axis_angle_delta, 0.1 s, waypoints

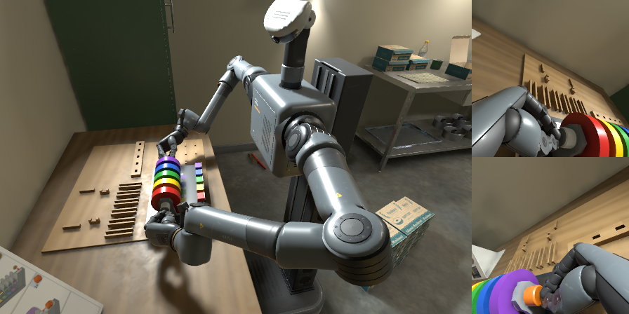R 444 -162 78, -3 94 -33, 96 -7 -27, 0, tips 13 36 124, 23 41 120, 6 48 123, -13 41 61. L 463 129 80, -13 -93 -33, -96 4 26, 0, tips 13 -38 123, 23 -44 120, 6 -49 124, -13 -41 61. Base. Camera 394 717 673, -20 -80 -56, -97 23 2

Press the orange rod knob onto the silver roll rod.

right position: -0.7 0.0 0.4; rotation: 0.30 -0.95 0.11 1.3; thumb: 0.6 2.8 -1.2; index: 0.0 -0.2 -0.1; middle: 0.0 -0.9 -0.5; ring: 0.0 0.1 -0.3
left position: -0.9 0.2 0.1; rotation: -0.21 -0.48 -0.85 0.9; thumb: 0.6 -2.8 -1.2; index: 0.0 0.2 0.0; middle: 0.0 0.9 -0.6; ring: 0.0 -0.1 -0.3
base: 0.0 0.0 0.0
